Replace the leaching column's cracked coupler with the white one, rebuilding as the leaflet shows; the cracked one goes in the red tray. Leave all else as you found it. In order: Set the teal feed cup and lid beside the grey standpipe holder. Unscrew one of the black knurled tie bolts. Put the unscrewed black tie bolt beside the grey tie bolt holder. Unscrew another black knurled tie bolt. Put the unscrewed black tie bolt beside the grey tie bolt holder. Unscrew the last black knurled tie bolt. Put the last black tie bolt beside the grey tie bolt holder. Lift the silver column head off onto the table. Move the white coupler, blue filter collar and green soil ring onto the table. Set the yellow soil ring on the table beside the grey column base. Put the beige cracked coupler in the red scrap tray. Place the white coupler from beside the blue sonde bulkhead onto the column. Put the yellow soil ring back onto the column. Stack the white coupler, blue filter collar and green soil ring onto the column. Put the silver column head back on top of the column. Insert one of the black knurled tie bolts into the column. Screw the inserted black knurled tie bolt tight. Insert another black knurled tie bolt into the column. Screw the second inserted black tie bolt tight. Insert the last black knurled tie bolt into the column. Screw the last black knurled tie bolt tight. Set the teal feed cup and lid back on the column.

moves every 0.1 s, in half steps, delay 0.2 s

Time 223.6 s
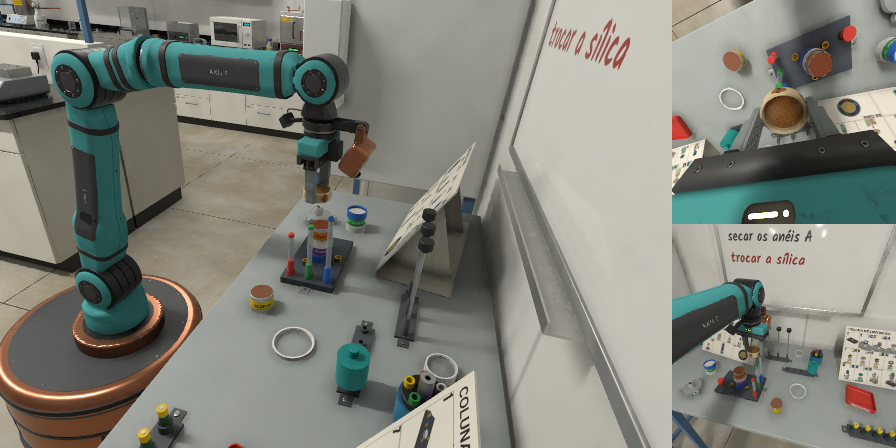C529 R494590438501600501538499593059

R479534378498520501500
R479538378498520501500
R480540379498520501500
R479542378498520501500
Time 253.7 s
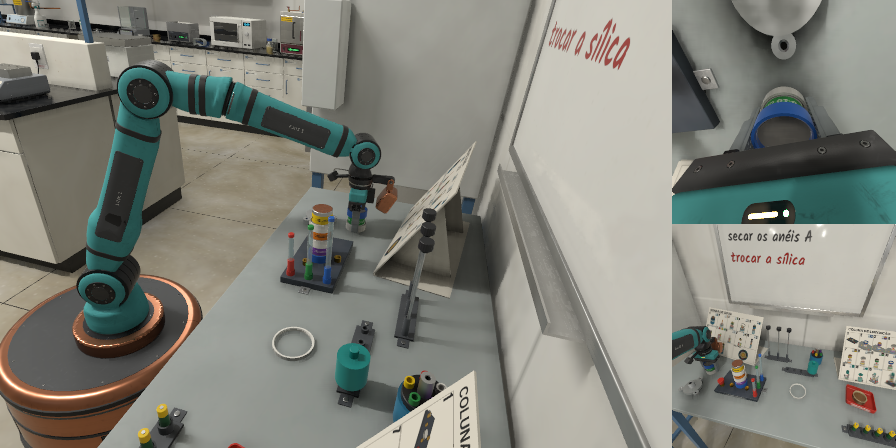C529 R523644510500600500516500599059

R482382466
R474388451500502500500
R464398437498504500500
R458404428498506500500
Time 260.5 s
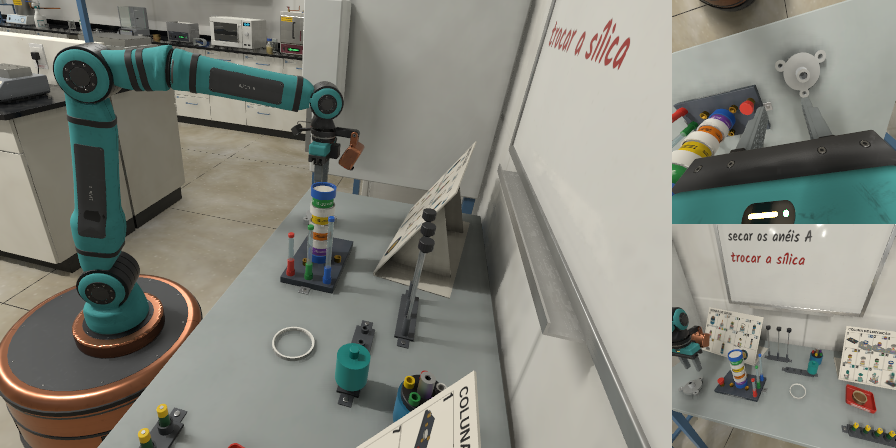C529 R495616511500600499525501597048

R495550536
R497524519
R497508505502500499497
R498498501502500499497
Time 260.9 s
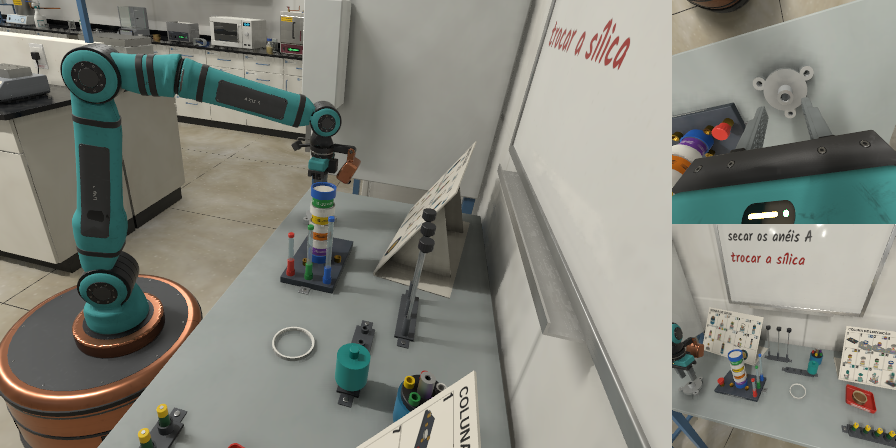C529 R494629520500600500525500597048

hold
R498496499500500500500
hold
hold
hold
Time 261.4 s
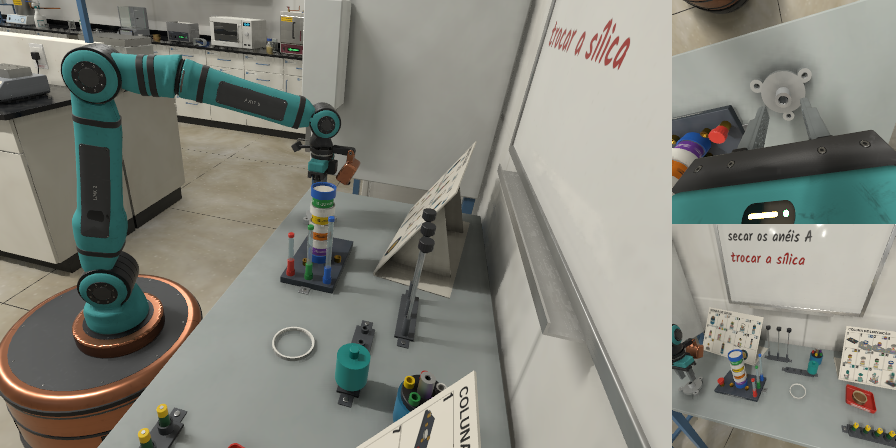C529 R494630520500600500525500597045

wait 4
R497522497
R497546497
R499562496
R499556498
R498536499
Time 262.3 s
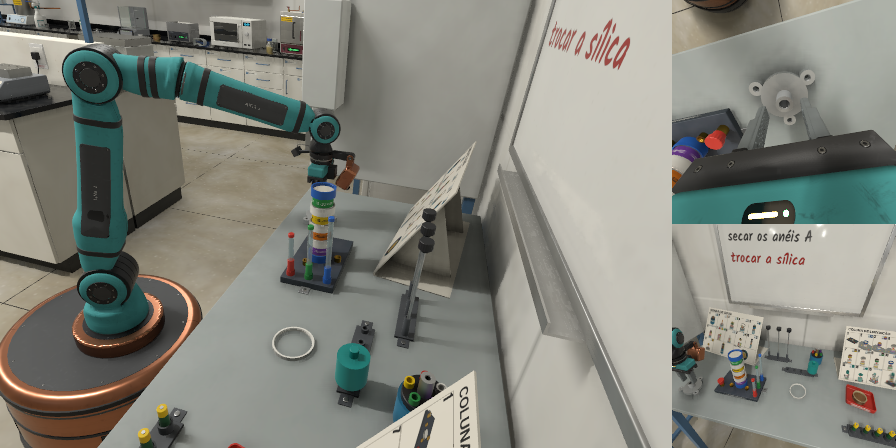C529 R494635520500600500525500597045

hold
hold
hold
hold
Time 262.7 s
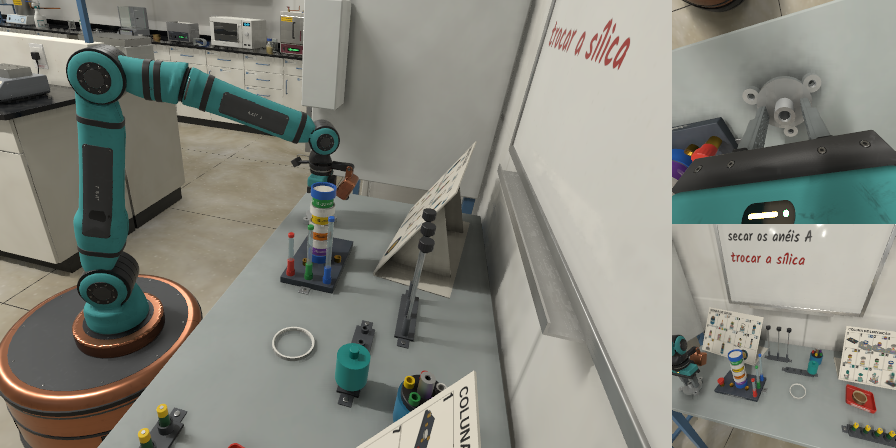C529 R494641520500600500525500597045

R500498500500500500475
hold
hold
R498498499
R498494499
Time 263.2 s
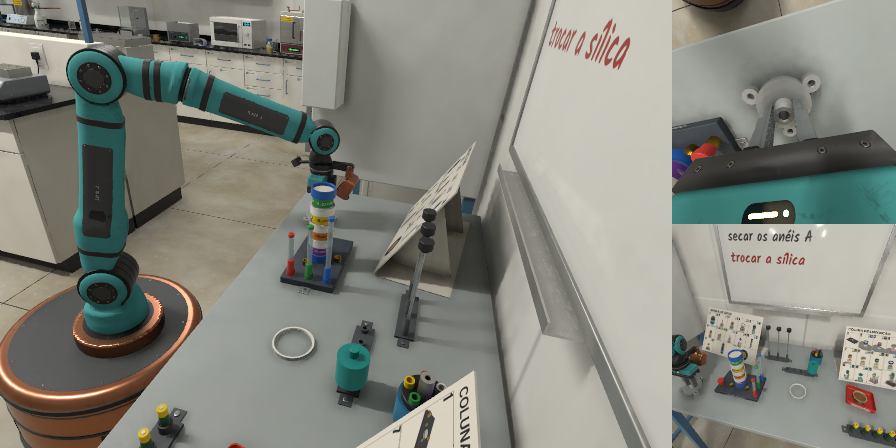C529 R494641520500600500525500597026

R498470499500500500494
R498438499
R498404492
R498384484
R500378467
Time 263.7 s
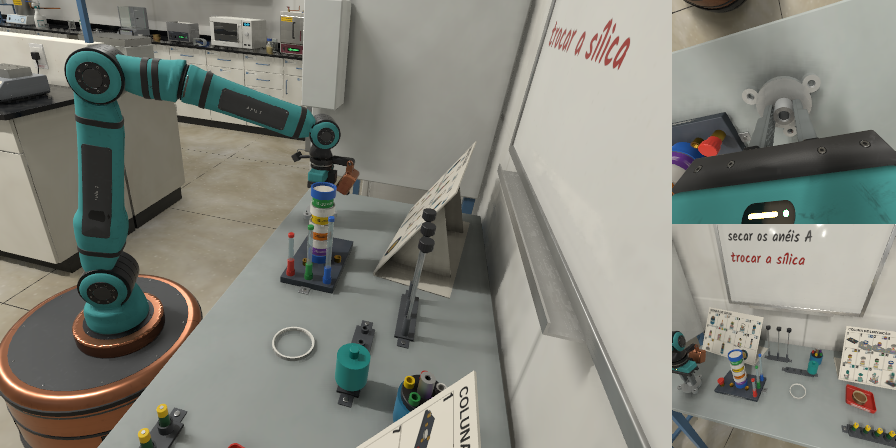C529 R494635520500600500525500597026

R500380452
R500388438
R502394429
R503396425
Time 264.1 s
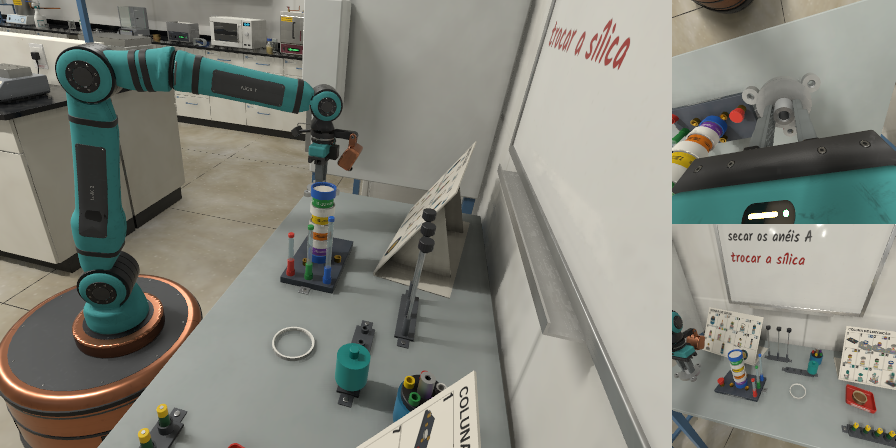C529 R495614514500600500525500597026

R502398423500498500500
R502400421
R501404415
R503414406
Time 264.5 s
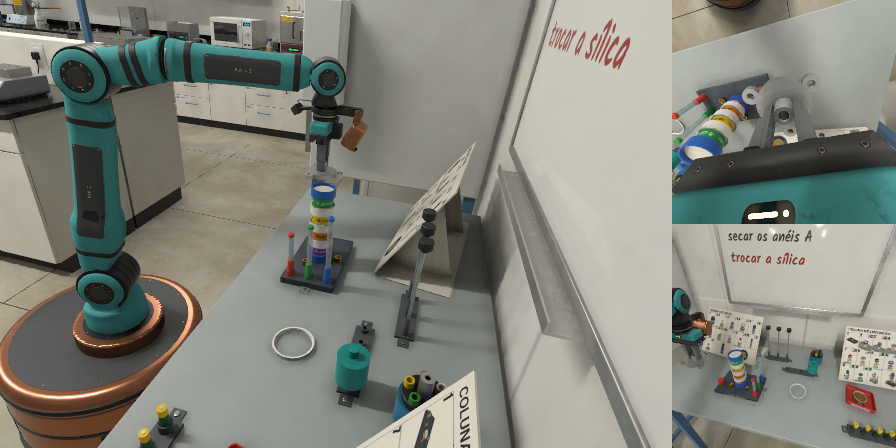C529 R495596501500600500525500597026

R503424400
R505440391
R504456386
R502482386
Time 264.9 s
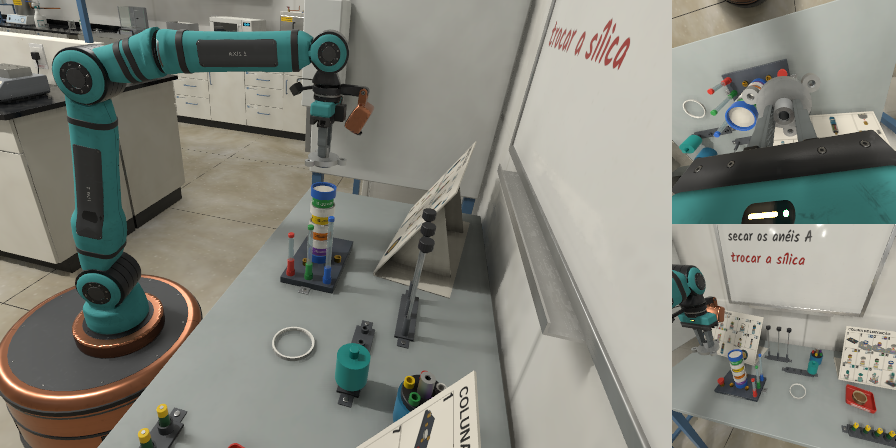C529 R496581484500600501525500597026

R502508396
R501534430
R500546467
R498536492
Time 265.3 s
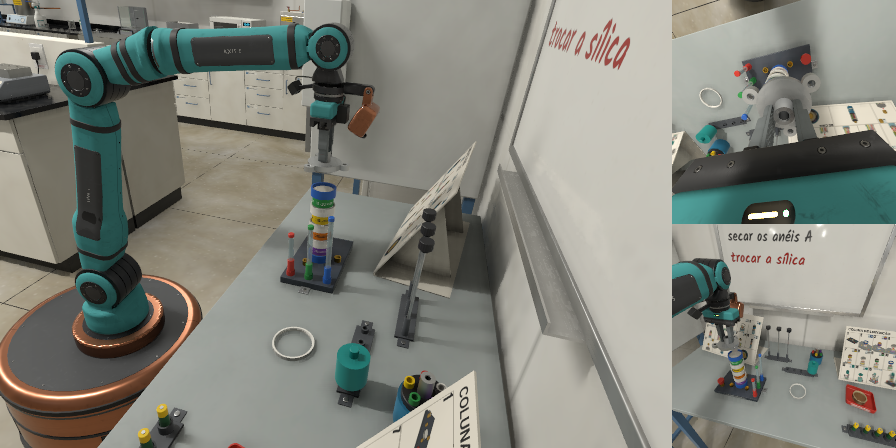C529 R497579465500600501525499597026

hold
hold
hold
hold
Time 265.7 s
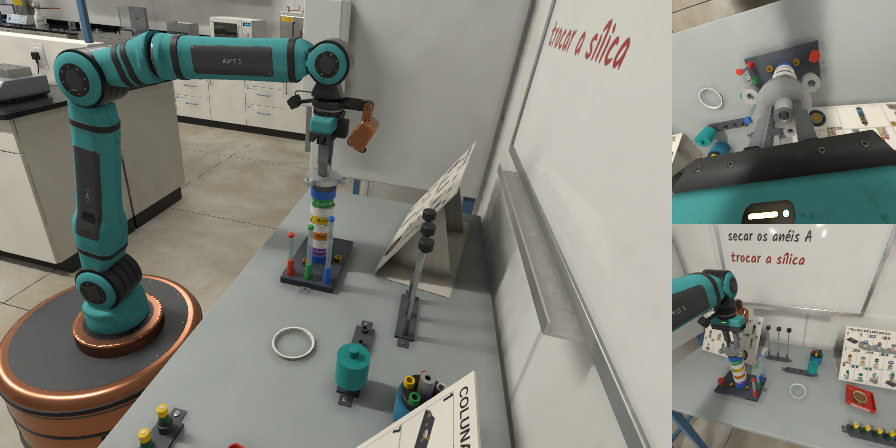C529 R497585462500600500525500597026

hold
R499498502
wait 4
R498500500
R498506500
R498510500
R498510500
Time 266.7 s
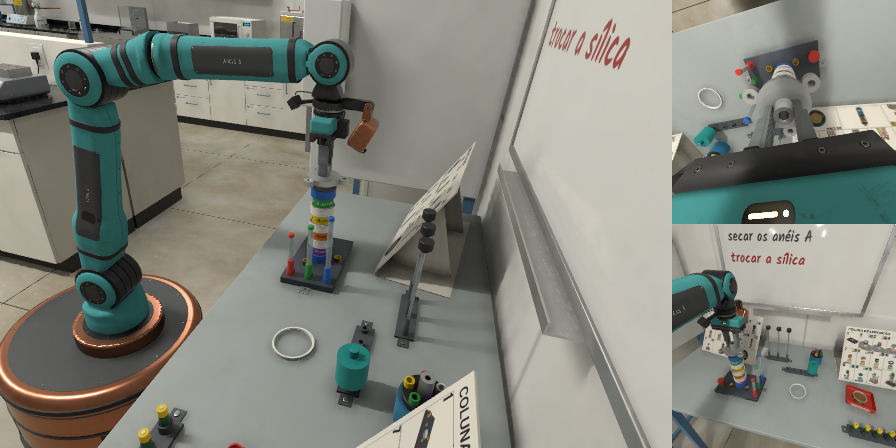C529 R497586462500600500525500597026

R498508500
R498510500
R498510500
R498510500
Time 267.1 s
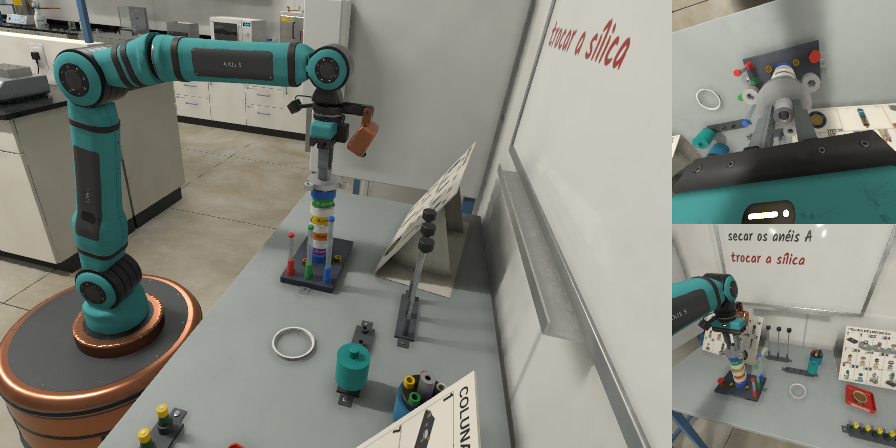C529 R497588462500600500525500597026

hold
R498496500
hold
hold
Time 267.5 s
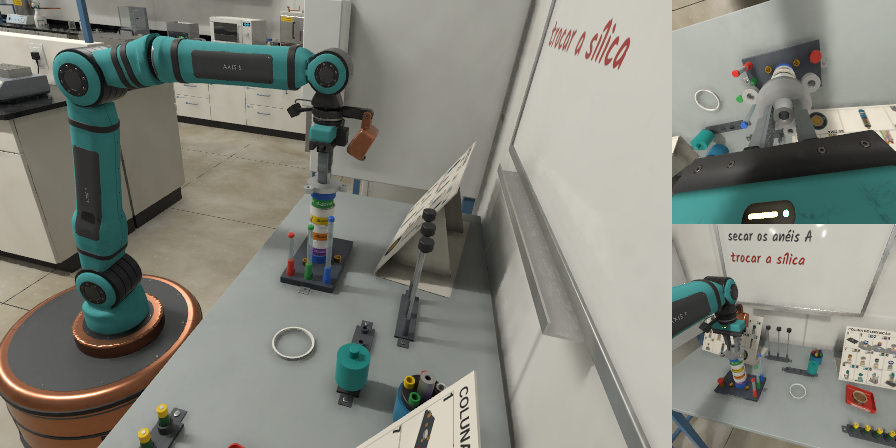C529 R497590462500600500525500597026

hold
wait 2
R498498500500500500520
hold
hold
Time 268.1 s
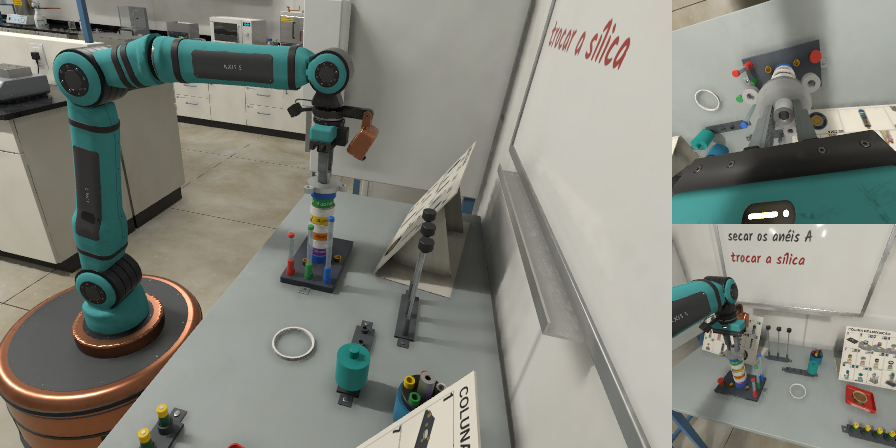C529 R497590462500600500525500597026

hold
R498494500
R498470500
R501442498
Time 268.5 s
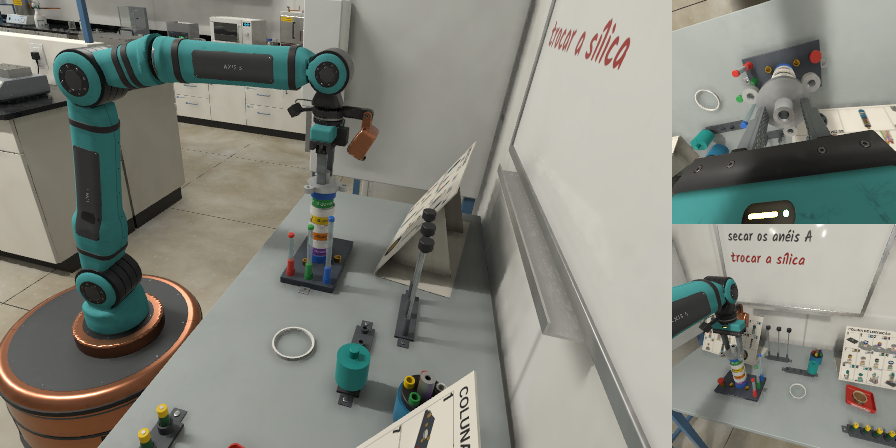C529 R497590462500600500525500597046

R527424483499500494500
R555428465498500490503
R586458449497500486500
R602492439496502484500
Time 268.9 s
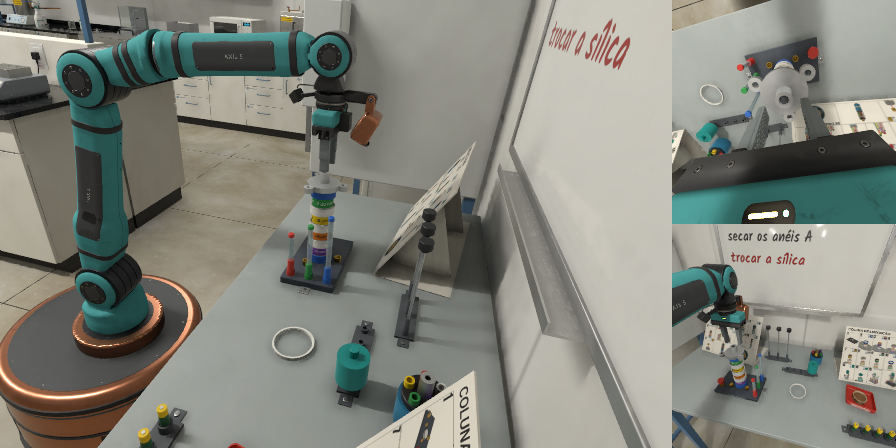C529 R500580461502600500525500597047

R611516433496502483500
R614522429495504481500
R614524431495502481500
R614524430495502481500
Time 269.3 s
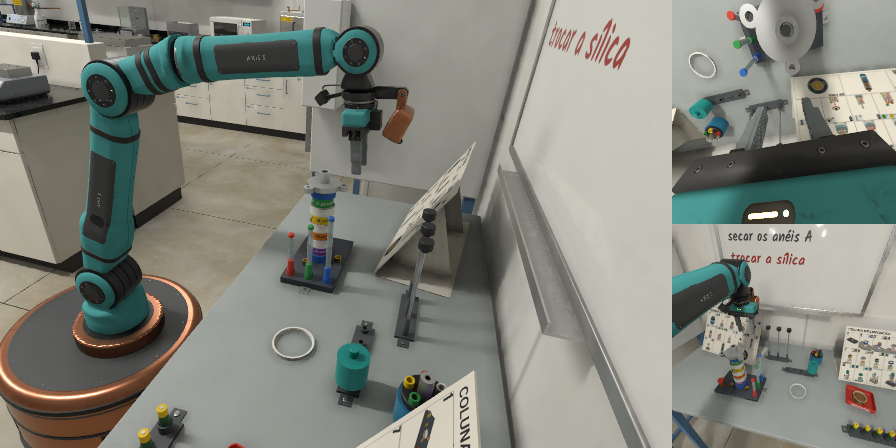C529 R518578450511599497525500597049

R612524430495502481500
R608522433493502481500
R592518443493502483500
R571514455496502487500
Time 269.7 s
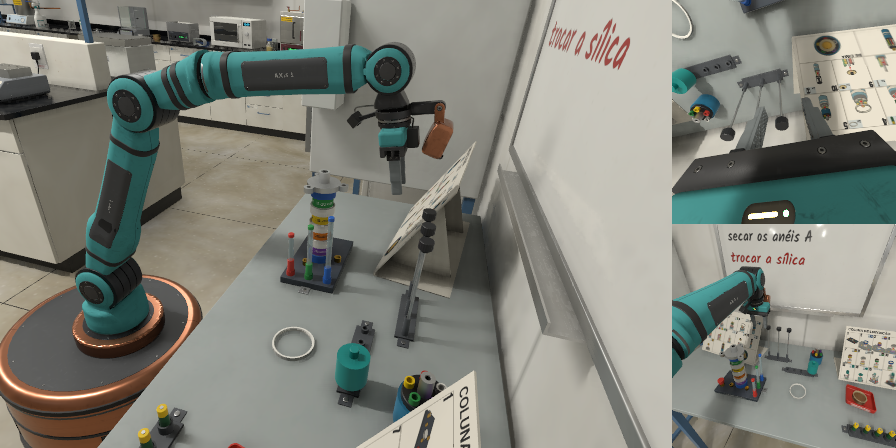C529 R539583438521598495527500596049

R540506474
hold
hold
hold
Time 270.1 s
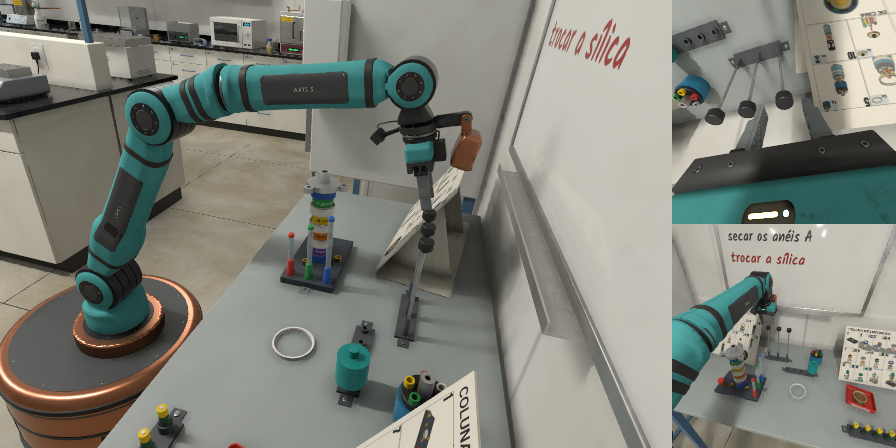C529 R551585430528596493528500596049

hold
R502516501
R504532501
R504542501
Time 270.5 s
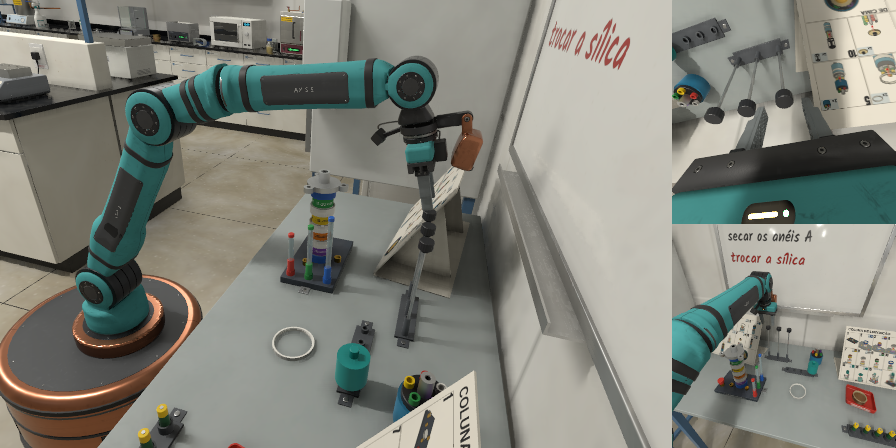C529 R551585430528596492528500596049

R502538499
R500524500
hold
hold
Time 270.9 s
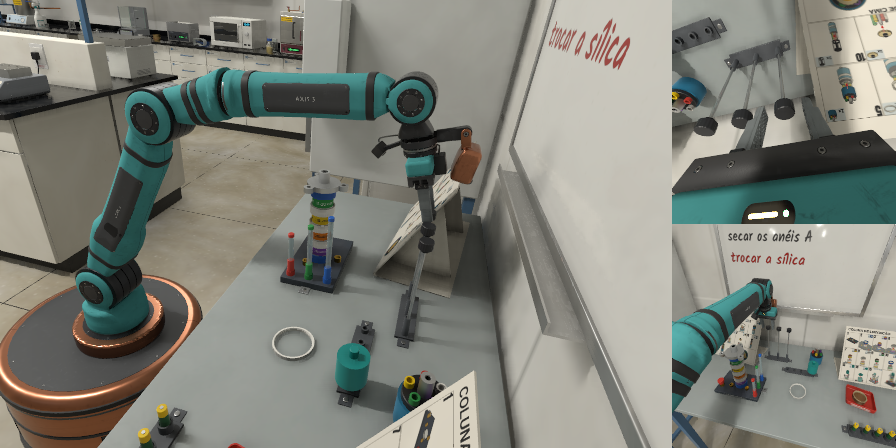C529 R552593430528596492528500596049

hold
R499496502499500498471
hold
hold
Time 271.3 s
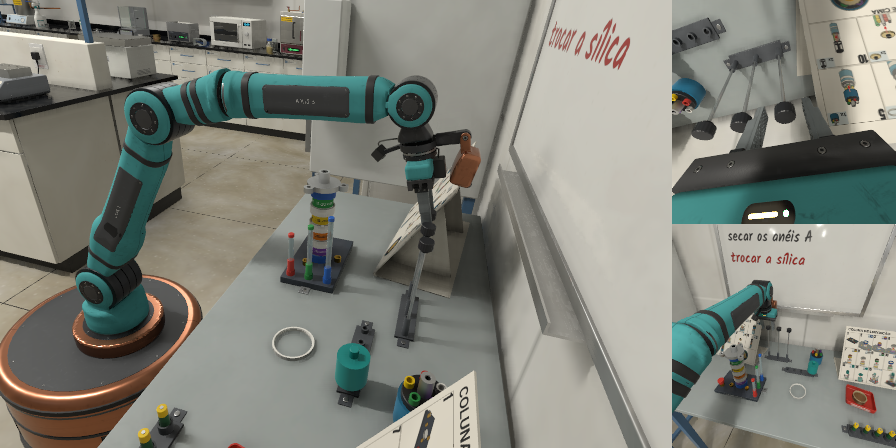C529 R552594430528596492528500596048

R498498501
R498494501
R498470501500500500492
R498444501
R498418501
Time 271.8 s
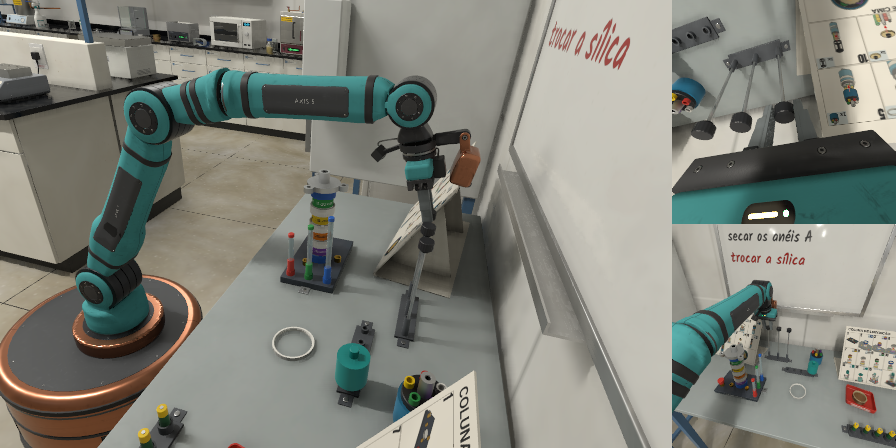C529 R552594430529595492528500596026

R495410504
R481406514
R464406527500498500500
R445406541500496500500
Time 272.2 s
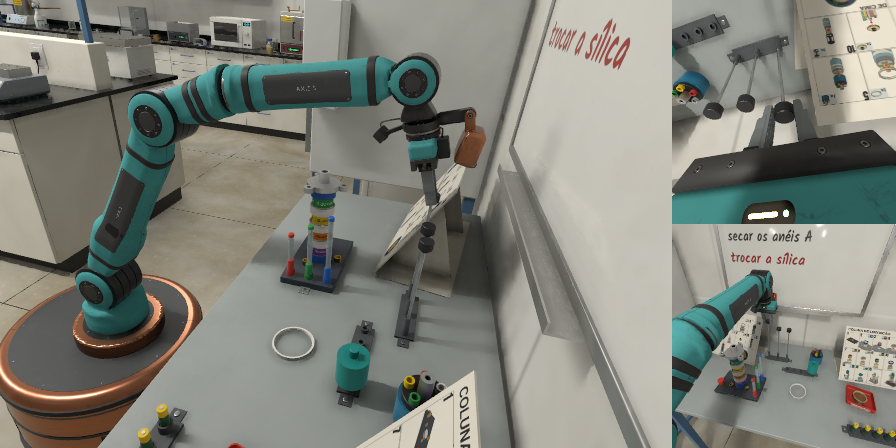C529 R552582430529595492528500596026

R433406550500494500500
R428410555500494500500
R426410555500494500500
R427410554500494500500
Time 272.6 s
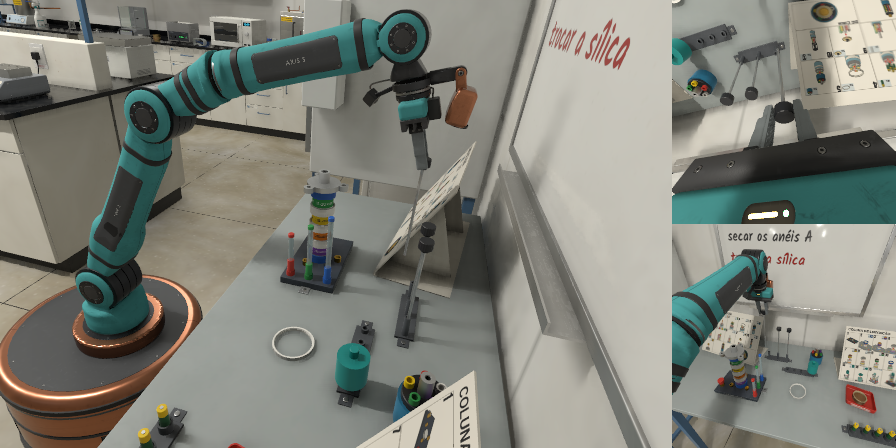C529 R544566436529595493526500597026

R427410555500494500500
R427410556500494500500
R423414556500494500500
R419420561500492500500
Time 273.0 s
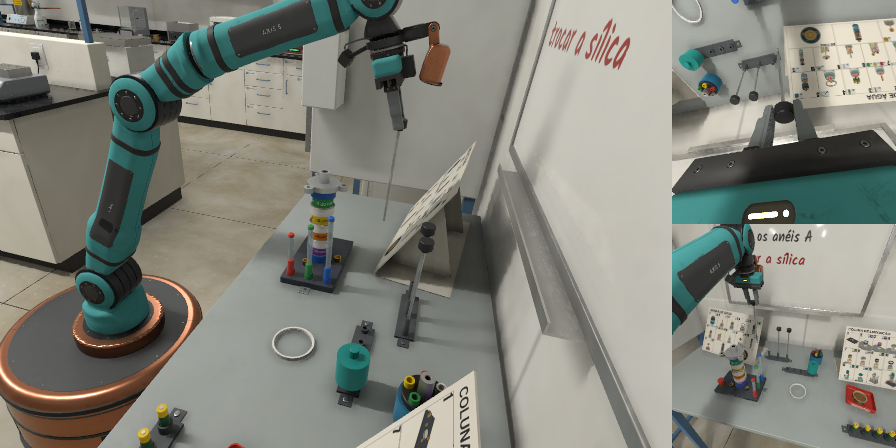C529 R531550446529595493522500598026

R413430565500492500500
R407446569500492498500
R403462570500492498500
R401478574500492498500
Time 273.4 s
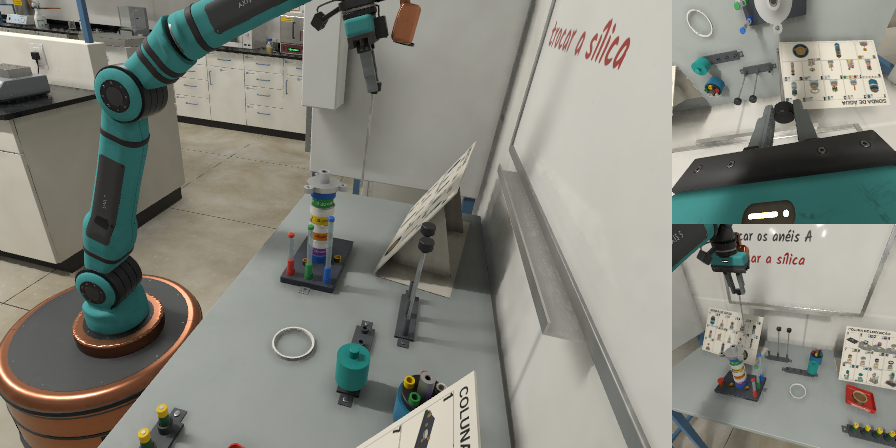C529 R517536457530595494518500598026

R404492572502492500500
R427512555
R452526534
R480526515500498500500
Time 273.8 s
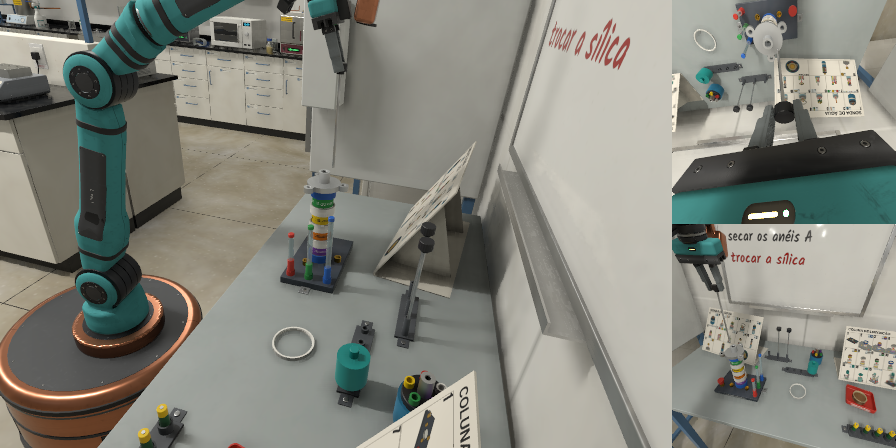C529 R500531470531595496513500599026

hold
R496500500
hold
hold
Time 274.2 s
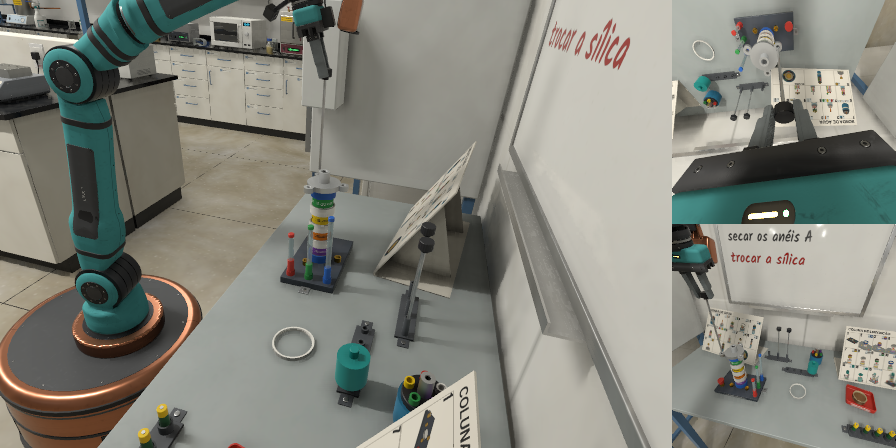C529 R494535474531595496511500599026

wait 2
R496498500
R496502502
R496506502
R496508502
R496510500
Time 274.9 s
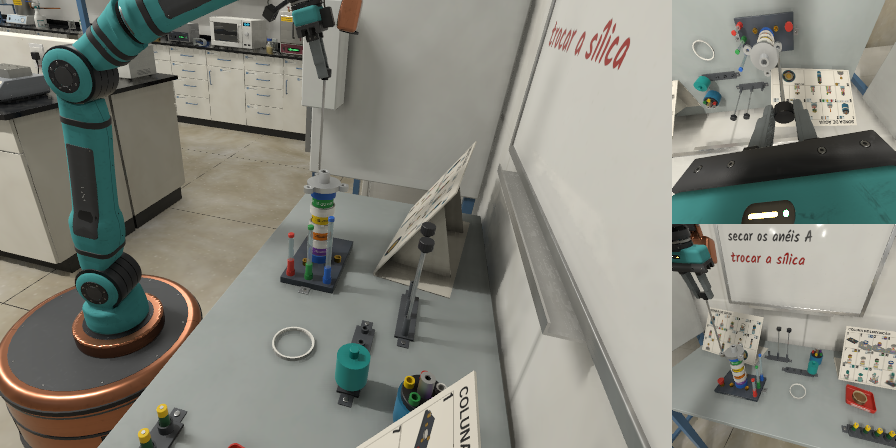C529 R494535474531595496511500599026

R496510500
R496508500
R498508500
R498508500
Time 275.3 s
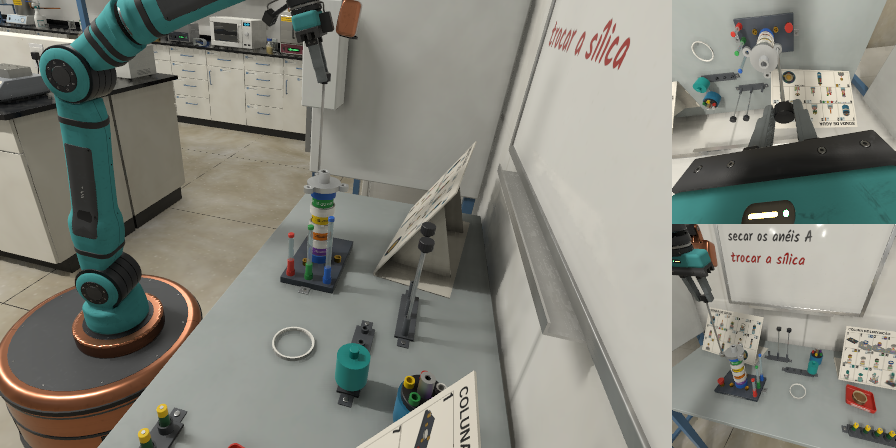C529 R494538474531595496511500599026

R498510500
R498506500
hold
hold
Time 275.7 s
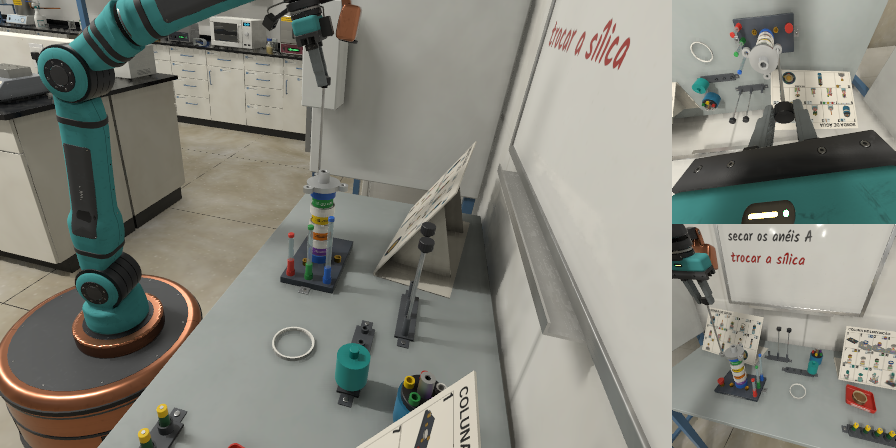C529 R494540474531595496511500599026

R496498500
hold
hold
hold
R498522500
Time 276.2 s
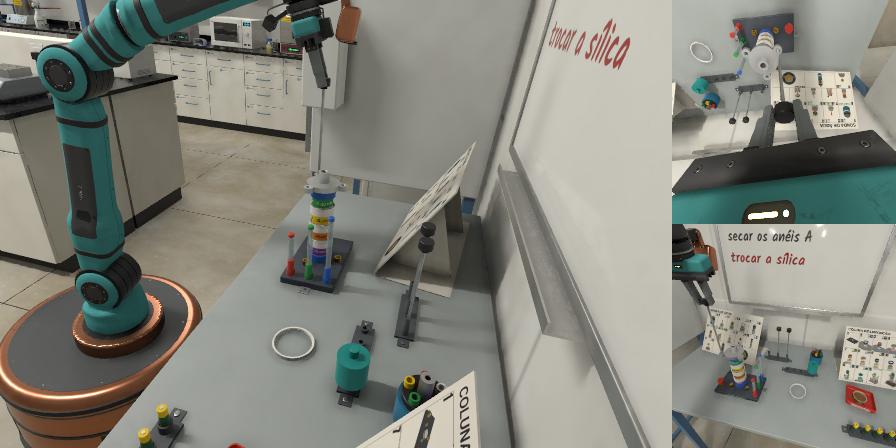C529 R494540474531595496511500599026

R498548498
R498574498
R498584498
R498592500
R498594500
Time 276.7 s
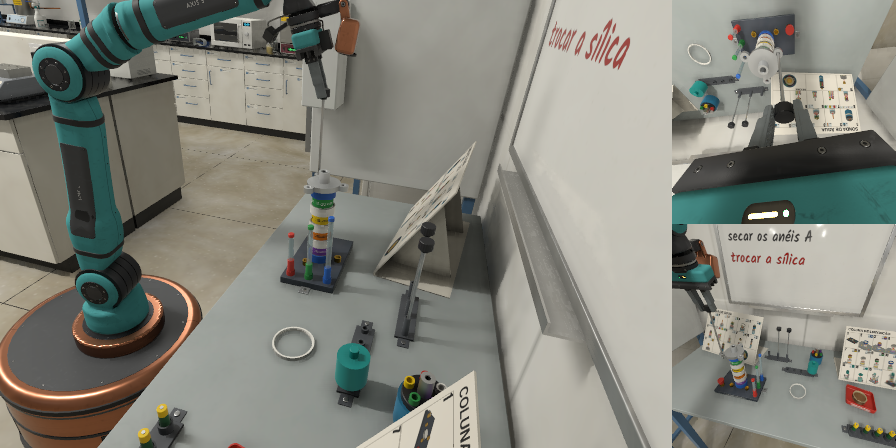C529 R494547474531595496511500599026

R496592500502500500500
R498592498
R498592498
R498590498
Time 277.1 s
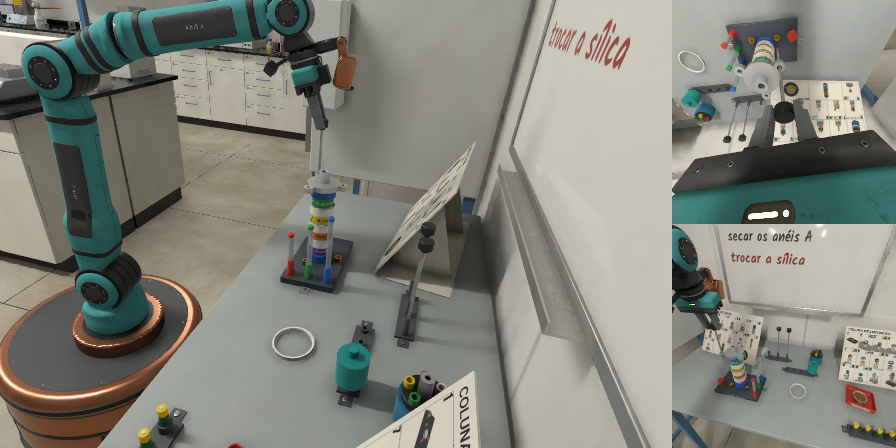C529 R494564474531595497511500599026

R496576500
R498558500
R498534500
hold
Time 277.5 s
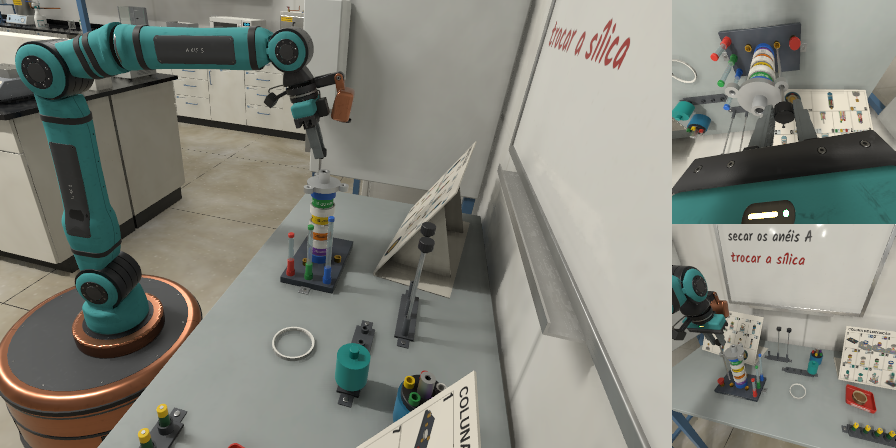C529 R494581474531595497511499599026

hold
hold
hold
R498502500
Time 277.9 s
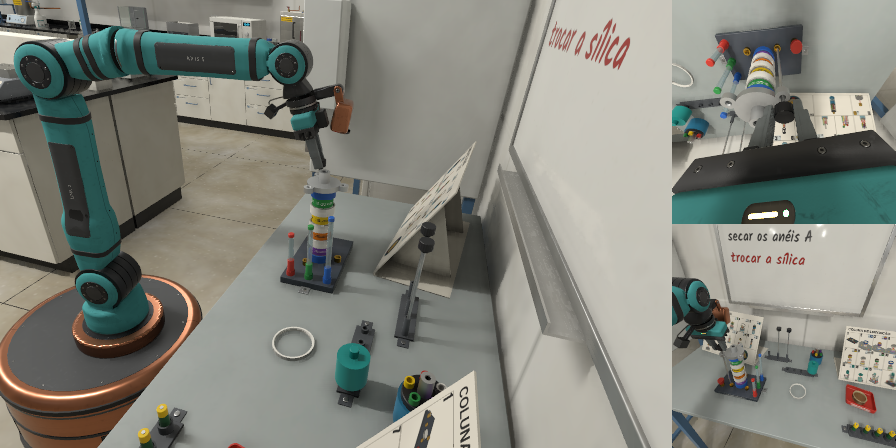C529 R494586474531595497511499599026

R498506500
R498510500
R498510500
R498512500
R498510500
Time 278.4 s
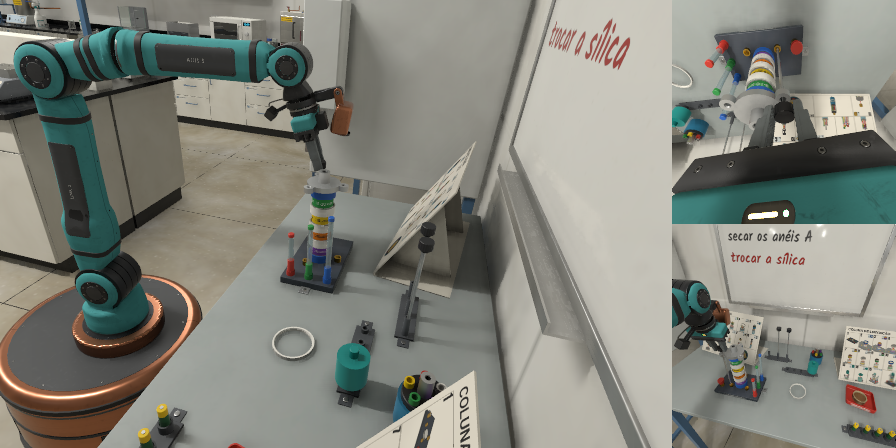C529 R494587474531595497511499599026

R498506500
R498498500
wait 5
R498498500500500500511
hold
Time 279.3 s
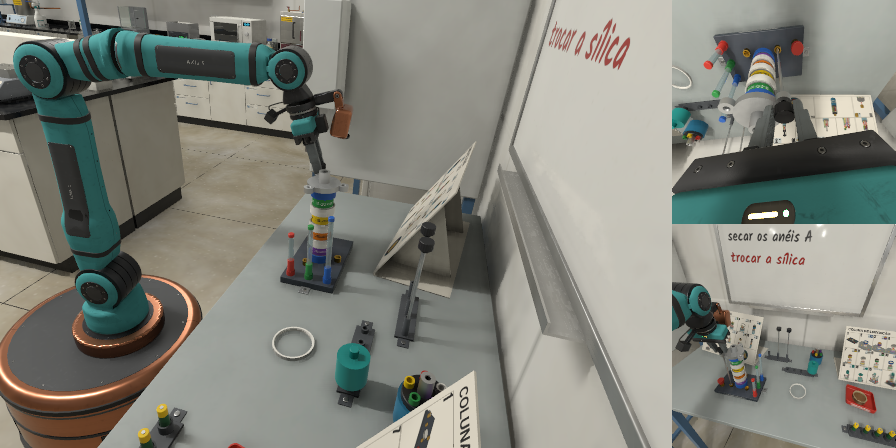C529 R494588474531595497511499599026

hold
hold
R498496500500498502500
R498496500499488508500
R498498502498478518500
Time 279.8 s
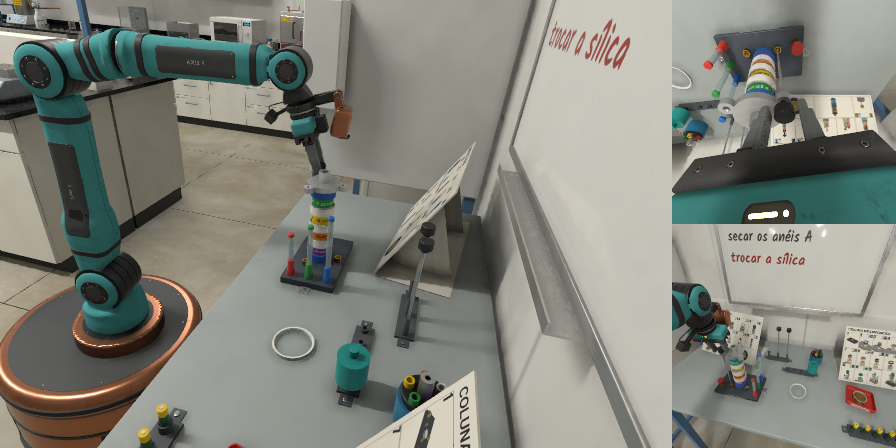C529 R494589474531595497511499599037

R498500502498470524500
R498498500497468526500
R498498500498468526500
R498496500497468526500
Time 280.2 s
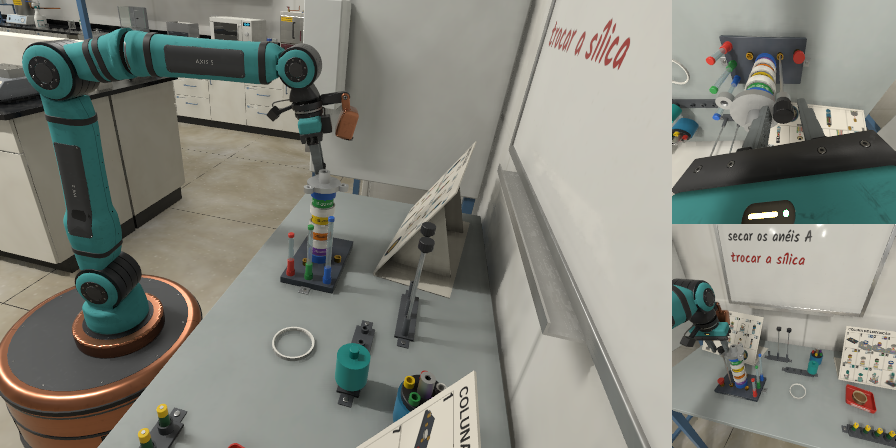C529 R494589474521598500498501600037

R498498500497468526500
R498496500496472524500
R498496500499480516500
hold
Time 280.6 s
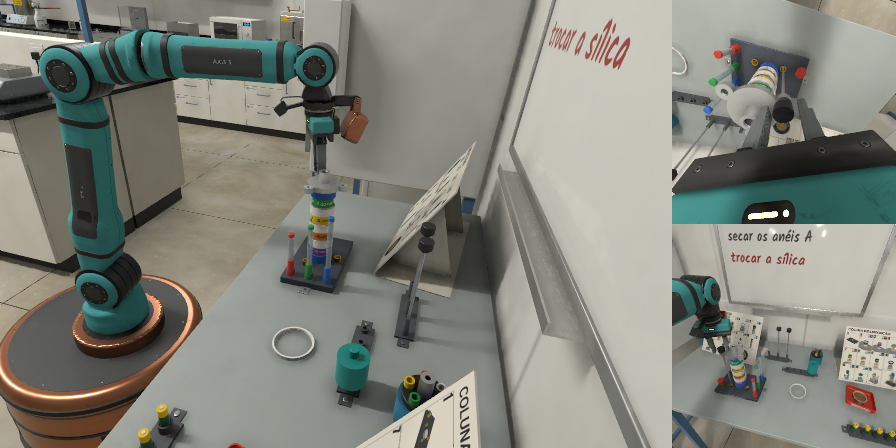C529 R494588474505600500478501597037

hold
hold
hold
R498498499500500500481
hold
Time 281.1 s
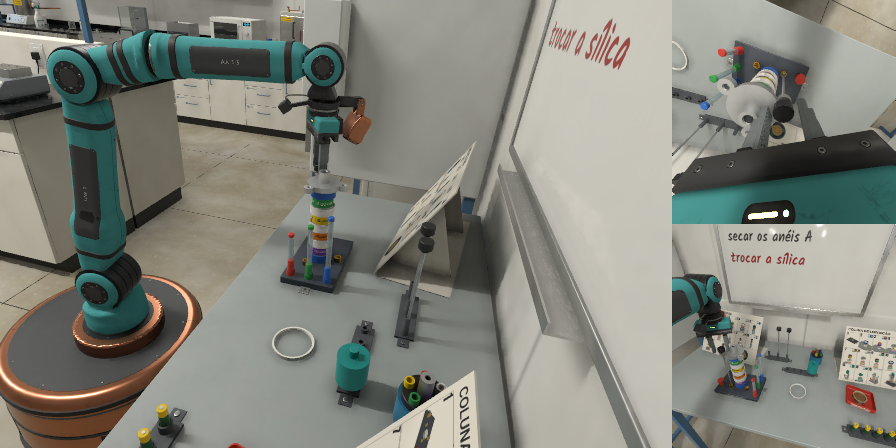C529 R494588474500600500471500596037

hold
hold
R498498501500508500500
R498498501500546500490
R498498501500588500500
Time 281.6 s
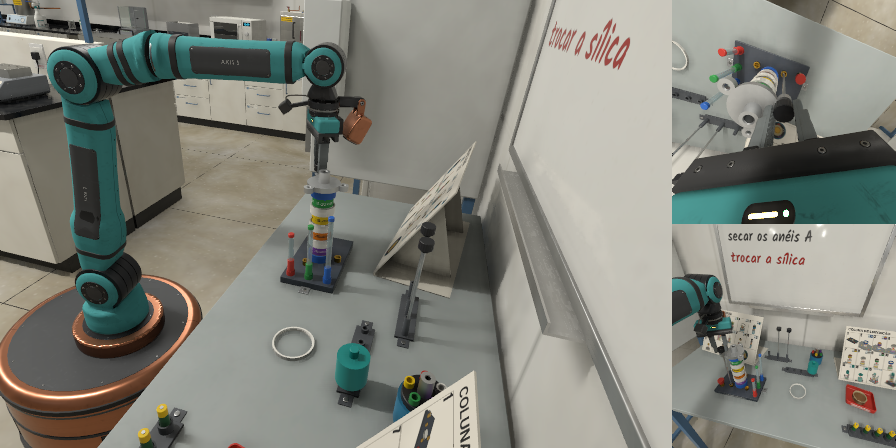C529 R494588474500600500471500596026

R498498502500618500500
R498498500500628500500
R498498500500630500500
R498498501500630500500
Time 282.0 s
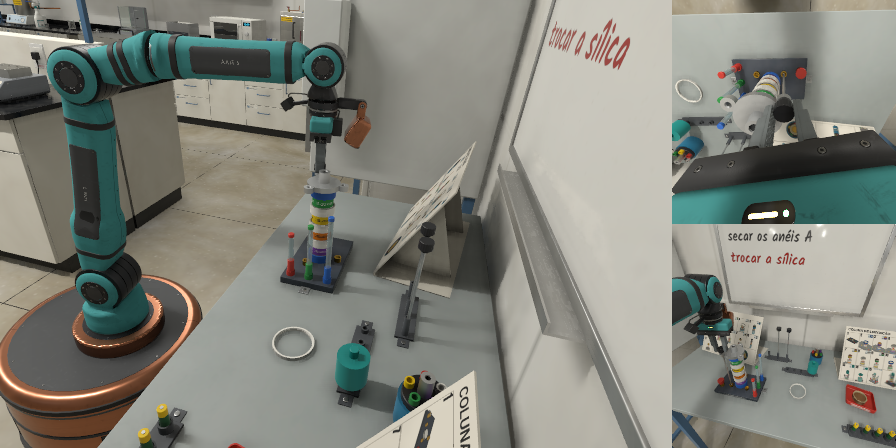C529 R494588474500600500514500599026

R498498501500628500500
R499498501500628500500
R497498500500628500500
R497498501500630500500
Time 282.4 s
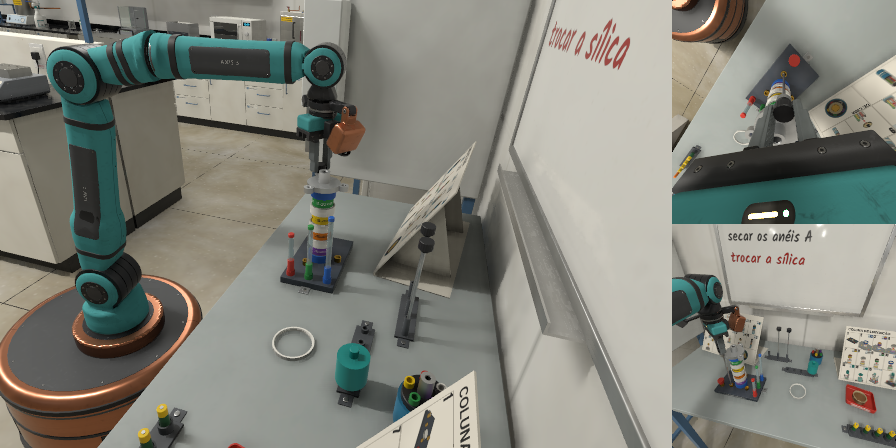C529 R494588474500600500581500558026

R498498502500630500500
R498498502500630500500
R498498500500628500500
R498498501500628500500
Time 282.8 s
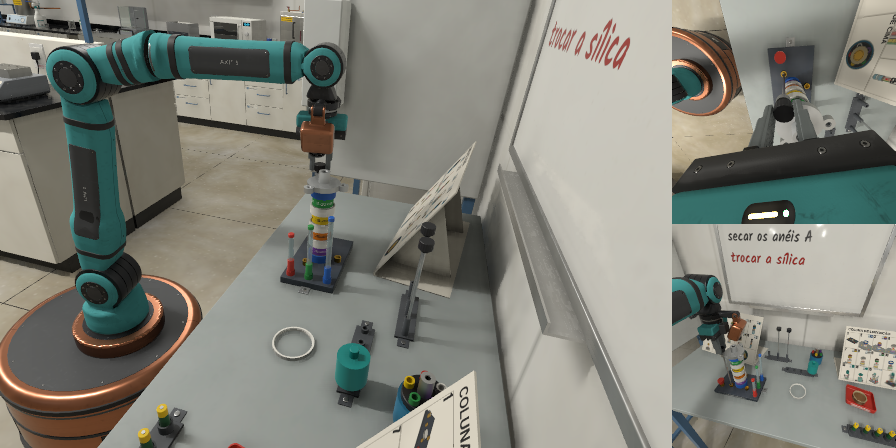C529 R494588474500600500598500481026

R498498501500628500500
R499498501500622500500
R497498501500584500500
R497498501500542500500
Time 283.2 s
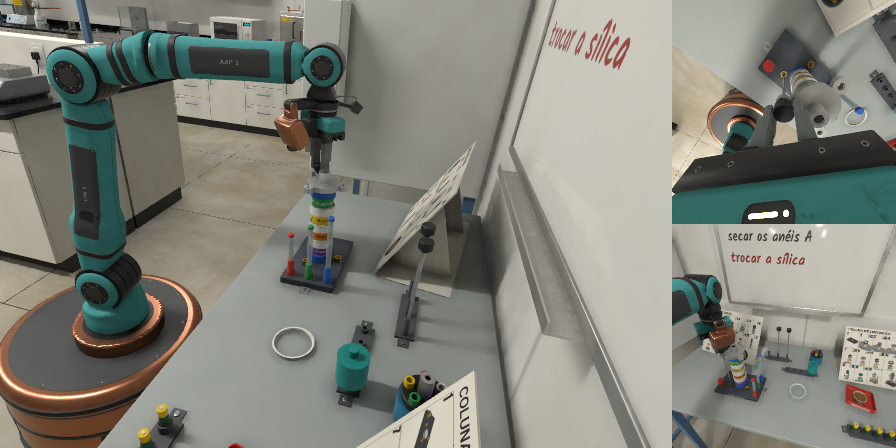C529 R494588474500600500555500416026

hold
hold
hold
R498498502500498500510
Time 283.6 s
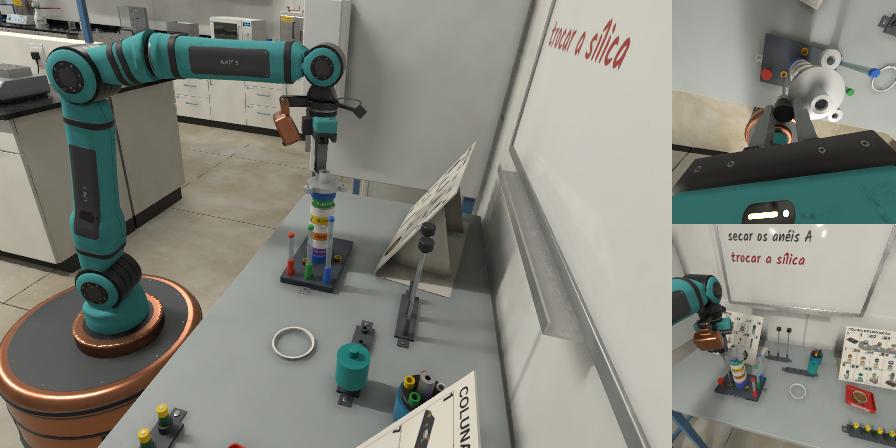C529 R494588474500600500520500402026

R498498502500490500500
R498498502500454500500
R498498500500412500500
R498498499500382500500
